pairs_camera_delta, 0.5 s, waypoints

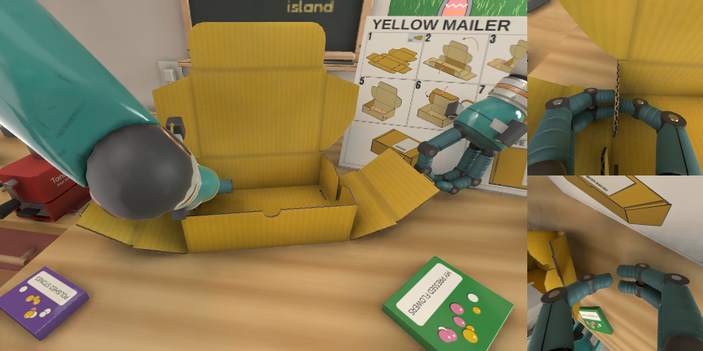R 272 13 427, -51 76 40, 85 38 35, 5, tips 0 -12 130, 12 10 131, -12 11 131. L -110 24 428, -8 11 99, 99 -5 9, 0, tips 0 8 129, 12 -7 130, -12 -7 130. Base. Head 0 32. Camera 268, 0 -85 -53

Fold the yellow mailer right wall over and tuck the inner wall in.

R: position x=-9 y=+13 z=+5 rotation rx=+0.0 ry=+0.0 rz=+0.1 grip=+1 thumb thumb_x=+0 thumb_y=-1 thumb_z=+0 index index_x=+0 index_y=+1 index_z=+0 middle middle_x=+0 middle_y=+0 middle_z=+0 | L: position x=-2 y=+7 z=+3 rotation rx=+1.6 ry=-0.5 rz=+0.2 thumb thumb_x=+0 thumb_y=-13 thumb_z=-10 index index_x=+0 index_y=+11 index_z=-8 middle middle_x=+0 middle_y=+11 middle_z=-7 | base forward=+0 left=+0 turn_left=+0.0
